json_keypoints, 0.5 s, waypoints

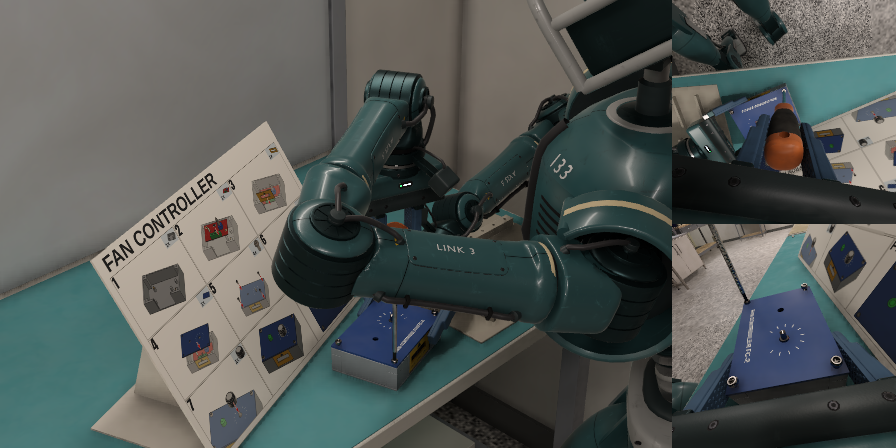R 333 -33 880, 22 89 -39, 97 -24 0, 100. L 315 70 1058, 0 2 -100, 75 66 1, 33. Base. Camera 42 1240 1783, 25 -83 -49, -96 -28 -2
{"right": {"points": [306.8, -140.4, 926.7, 275.0, -18.9, 879.5, 391.5, -47.7, 879.5]}, "left": {"points": [315.6, 67.8, 1177.8, 335.2, 87.1, 1058.0, 295.4, 52.2, 1057.6]}, "base": [0.0, 0.0, 0.000]}

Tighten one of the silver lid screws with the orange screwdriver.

{"right": {"points": [306.9, -140.3, 926.8, 279.9, -20.1, 879.5, 386.7, -46.5, 879.4]}, "left": {"points": [316.9, 68.5, 1180.3, 323.9, 75.6, 1060.3, 307.8, 63.7, 1060.3]}, "base": [-0.2, 0.0, 0.000]}
